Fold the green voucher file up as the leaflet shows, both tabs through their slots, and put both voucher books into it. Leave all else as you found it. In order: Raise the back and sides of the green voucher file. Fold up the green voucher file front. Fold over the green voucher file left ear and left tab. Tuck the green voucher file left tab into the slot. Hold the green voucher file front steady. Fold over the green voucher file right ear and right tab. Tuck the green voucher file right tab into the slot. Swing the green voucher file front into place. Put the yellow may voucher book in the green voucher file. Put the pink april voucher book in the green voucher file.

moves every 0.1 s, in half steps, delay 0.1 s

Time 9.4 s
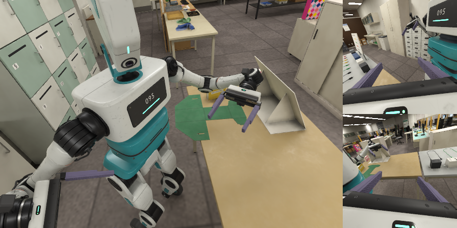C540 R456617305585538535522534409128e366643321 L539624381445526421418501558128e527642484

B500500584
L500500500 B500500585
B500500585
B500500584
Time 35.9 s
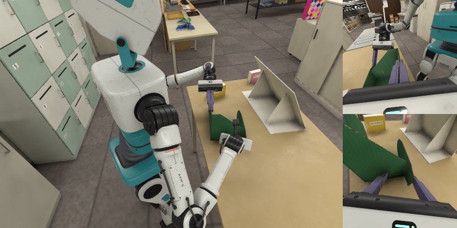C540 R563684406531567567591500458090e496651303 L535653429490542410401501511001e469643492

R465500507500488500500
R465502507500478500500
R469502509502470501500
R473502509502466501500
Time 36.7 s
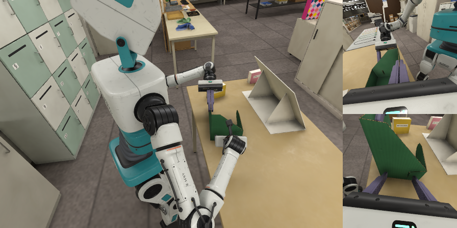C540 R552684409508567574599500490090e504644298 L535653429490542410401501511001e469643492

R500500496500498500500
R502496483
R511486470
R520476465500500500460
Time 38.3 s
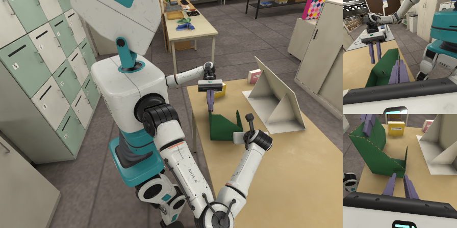C540 R570668403507572570600499491028e519633298 L535654429490542410401501511014e468643492

R537458550484506501500
R525474566
R513494581498500499500
R507512584
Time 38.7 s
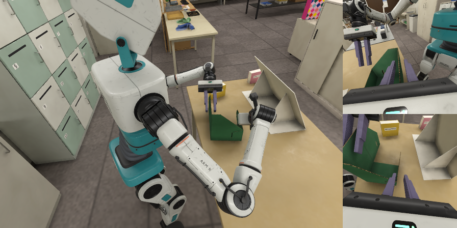C540 R575663417508577563599499488028e533635313 L535654429490542410401501511030e468643492

R504524576 L500494500
R501540547 L500468500
R499552520 L500440500
R498554504e479524501 L499426497
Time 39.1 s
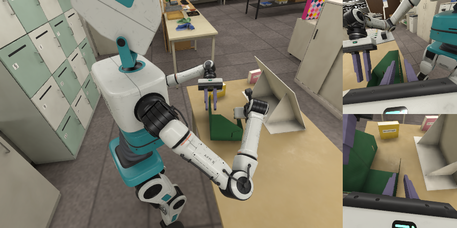C540 R576671428508577563599499488028e535641322 L535647429490542410401501511030e470641493

R498546499 L498430499
R500526500 L500456500
R500510500
hold
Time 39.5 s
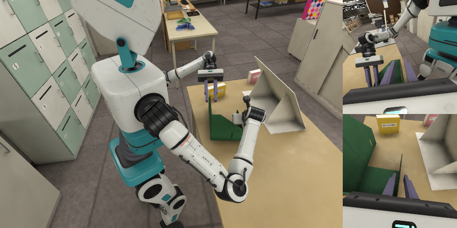C540 R575678428508577564599499488028e533644322 L535637429490543410401501511030e472638493

R500500500500500500472
hold
hold
hold
hold
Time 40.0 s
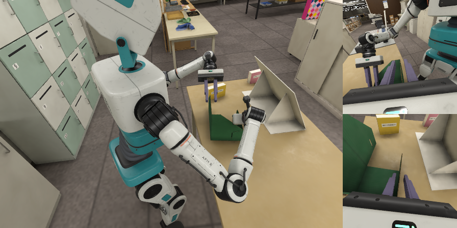C540 R575678428508577564599499488008e533644322 L535637429490542410401501511030e472638493

hold
R499500502500498500500 L505500503502500501540
R497500510500486500500 L538504513505492498540
R493498519498470499500 L573512524511484496540
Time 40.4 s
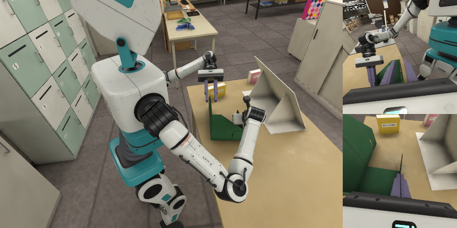C540 R575678428507577564600499490001e533644323 L536638429491543410401501511030e474636493

R490498524498464499500 L579522542514480498540
R489498526500464500500 L566532556516480499538
R486500524500462500500 L543544566516478499500
R484500523500462500500 L520554571516478499500
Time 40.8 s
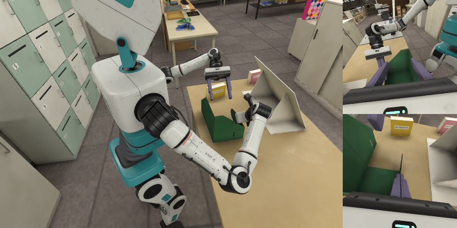C540 R573677433490577563599499517001e539642332 L551643439503552415400501497090e476630495

R484500523500464500500 L498560571515480501500
R482500522500464500500 L479564563514480503500
R480500521500464500500 L464566553513482502500
R478500520500464500500 L455566544510484503500
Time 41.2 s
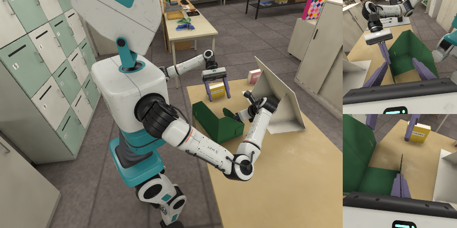C540 R569677438473577558590499544001e543640342 L549657454515561422402501481090e465638503

R477502520500464500500 L450566533509486505500e429534529
R480502517500468500500 L450560524509490505500
R487502509500480500500 L467538512505494503500
L487514504
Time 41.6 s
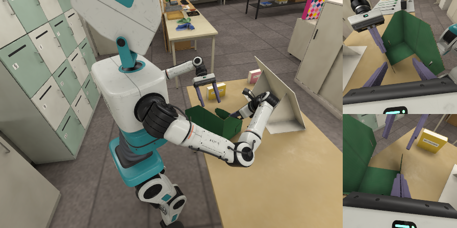C540 R565677442459576550576499565001e546637351 L539670460521567429404500472090e451644507

R500500500501498498500 L498502499
hold
hold
hold
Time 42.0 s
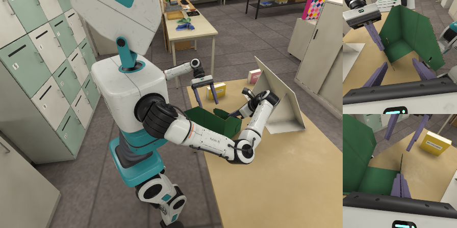C540 R564677442458576549575499566001e546637351 L538671460521567429404500472090e451644507

L500530500
L499558502
L497570501
L496564496
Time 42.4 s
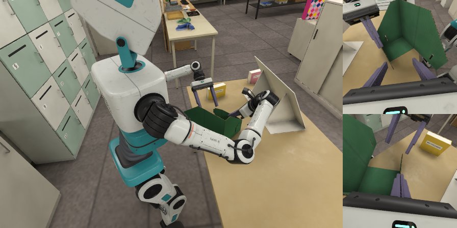C540 R564677442458576549575499566001e546637351 L538678461521567429404500472090e450647505

L486540484
L475514469
L477502461
L484502456
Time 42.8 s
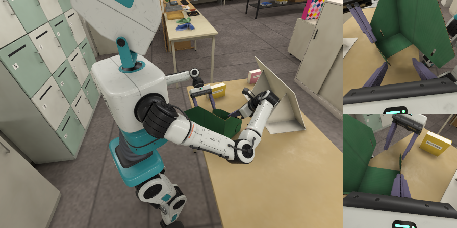C540 R564677442458576549575499566001e546637351 L534686456521567429404500472090e445651503

L497502453
L507500452
L514500460
L514500473
